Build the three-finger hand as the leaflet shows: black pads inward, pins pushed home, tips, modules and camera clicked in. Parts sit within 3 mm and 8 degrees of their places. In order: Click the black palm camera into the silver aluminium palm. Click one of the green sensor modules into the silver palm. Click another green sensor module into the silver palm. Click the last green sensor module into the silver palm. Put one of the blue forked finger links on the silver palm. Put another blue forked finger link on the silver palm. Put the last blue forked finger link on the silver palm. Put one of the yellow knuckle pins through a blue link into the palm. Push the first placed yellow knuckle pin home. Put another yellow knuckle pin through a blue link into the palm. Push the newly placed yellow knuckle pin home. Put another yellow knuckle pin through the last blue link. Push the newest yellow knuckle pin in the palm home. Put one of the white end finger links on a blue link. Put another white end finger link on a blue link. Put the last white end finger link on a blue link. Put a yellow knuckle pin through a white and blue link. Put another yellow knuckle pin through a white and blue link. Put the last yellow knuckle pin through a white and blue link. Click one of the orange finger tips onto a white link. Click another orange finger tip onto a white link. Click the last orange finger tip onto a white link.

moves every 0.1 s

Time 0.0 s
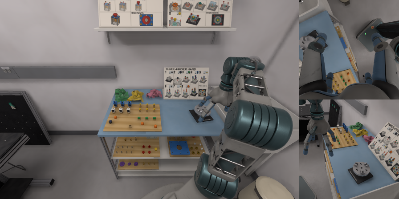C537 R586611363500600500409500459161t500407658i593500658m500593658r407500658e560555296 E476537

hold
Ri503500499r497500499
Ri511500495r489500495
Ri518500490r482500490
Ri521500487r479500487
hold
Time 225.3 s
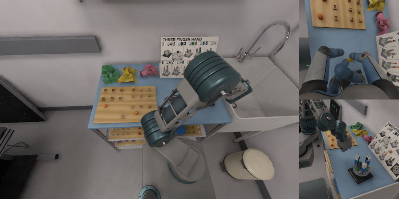C557 R556650354460584537568501573000t500467658i514500660m500476598r486500659e538554300 E498557

R558496482514491485500e521496499
R558497484513491484500e524499499
R558498486512491484500e527502498
R558499491509492484500
R556502497506493486500
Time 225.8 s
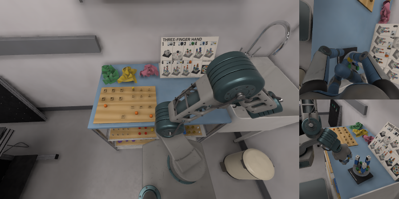C557 R587649346476583551551466579000t500467658i514500660m500476598r486500659e551555299 E498557

R546505507504495490500
R534508516502498494500
R519508519
R507506517
R501503510
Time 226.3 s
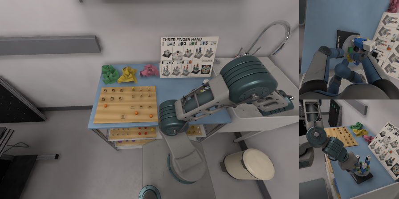C557 R602652352481583553543459580000t500467658i514500660m500476598r486500659e562559302 E498557

hold
hold
hold
hold
R500501499500499500500
R499501499500498500500
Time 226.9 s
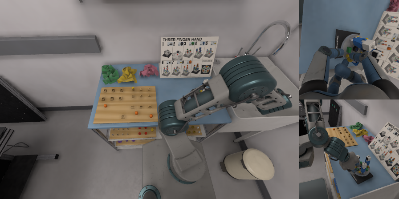C557 R602652353481583553543459580000t500467658i514500660m500476598r486500659e562560302 E498557

R500500501
R501500503
R501500504
R501500504
R502500505
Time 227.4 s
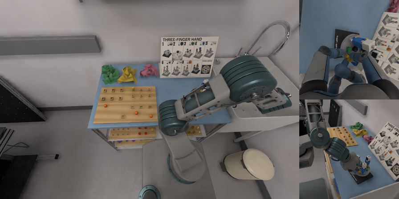C557 R602653355481583552542459581000t500467658i514500660m500476598r486500659e563560303 E498557

R502500505
R502500505
R501500506
R502500506
R502500506
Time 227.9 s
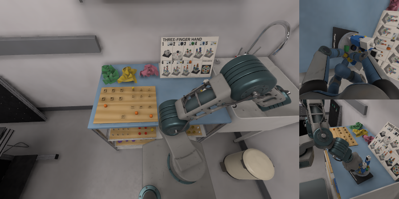C557 R604653358481583552542459581000t500467658i514500660m500476598r486500659e564560304 E498557

R502500505
R501500505
R501500505
R502500505
hold
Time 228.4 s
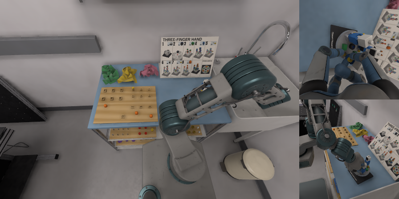C557 R604653360481583552542459581000t500467658i514500660m500476598r486500659e565561306 E498557

hold
R500500501
hold
hold
hold
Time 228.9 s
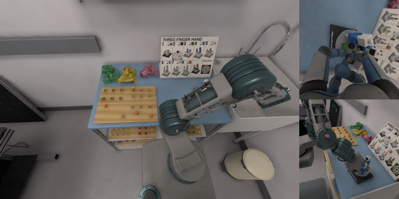C557 R605652361481583552542459581000t500467658i514500660m500476598r486500659e565561306 E498557

Ri504500500r493500500
Ri506500500
Ri507500500r493500500
Ri505500500r495500500
Ri501500499r499500499
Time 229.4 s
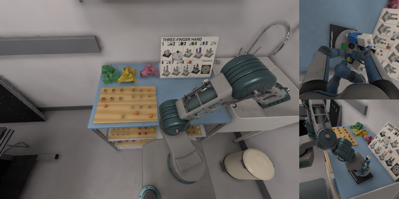C557 R605653361481583553542459581000t500467658i521500660m500476598r479500659e565561306 E498557

hold
Ri499500498r501500499
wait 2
Rt500512501
hold
Rt500513500
Rt500509499
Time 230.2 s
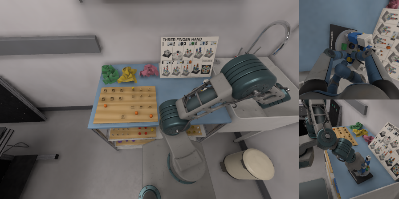C557 R605653361481583553542459581000t500479659i520500658m500476598r480500658e565561306 E498557

hold
hold
hold
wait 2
Rt500489499
hold
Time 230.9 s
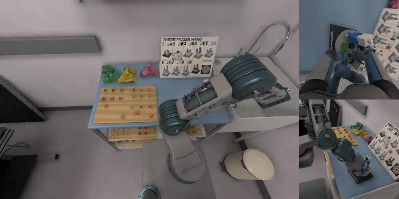C557 R605653361481583553542459581000t500480657i520500658m500476598r480500658e565561306 E498557

Rt500487500
Rt500491501
hold
hold
hold
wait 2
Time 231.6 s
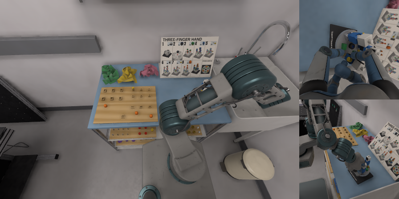C557 R605653361481583553542459581000t500468658i520500658m500476598r480500658e565561306 E498557

R500493492
R498487483
R489485478499499500500
R477487480498497499500
R460492487496492496500
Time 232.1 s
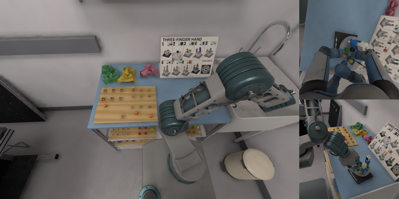C557 R598647352481584551539459583000t500468658i520500658m500476598r480500658e558557302 E498557

R446497494494487493500
R439500500491482487500
R438503505488477482500
R439504508486476479500
R440505510485476477500
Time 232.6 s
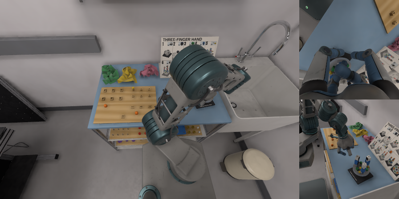C557 R567648353492595529496471596000t500468658i520500658m500476598r480500658e527550299 E498557

R442505511485476475500
R443506512485476475500
R445506513485476475500
R445506514484475476500
R444507514484473477500
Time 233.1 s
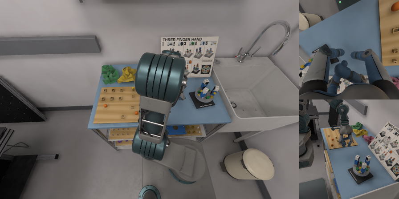C557 R539651358526596506449508586000t500468658i520500658m500476598r480500658e506550295 E498557

R444508515484471478500e464517526
R445509515484469479500e459521528
R444510514484467480500e455523526
R445510515485465481500
R447510514487464482500
